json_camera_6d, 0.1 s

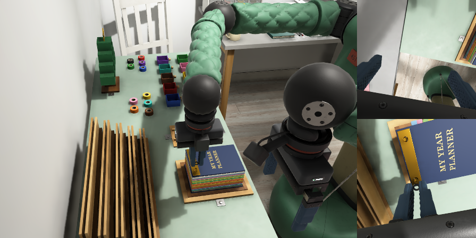R 48 109 779, -1 78 62, 99 -9 13, 11. L 185 132 523, 0 78 62, -16 -62 77, 110. Camera 684, 1 -78 -62
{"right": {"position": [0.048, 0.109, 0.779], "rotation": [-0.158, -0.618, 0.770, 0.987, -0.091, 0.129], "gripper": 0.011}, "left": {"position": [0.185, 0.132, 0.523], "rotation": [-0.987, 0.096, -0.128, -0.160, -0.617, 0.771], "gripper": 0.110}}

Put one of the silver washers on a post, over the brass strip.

{"right": {"position": [0.048, 0.110, 0.780], "rotation": [-0.157, -0.619, 0.770, 0.988, -0.092, 0.128], "gripper": 0.000}, "left": {"position": [0.185, 0.132, 0.523], "rotation": [-0.987, 0.096, -0.127, -0.159, -0.617, 0.771], "gripper": 0.110}}
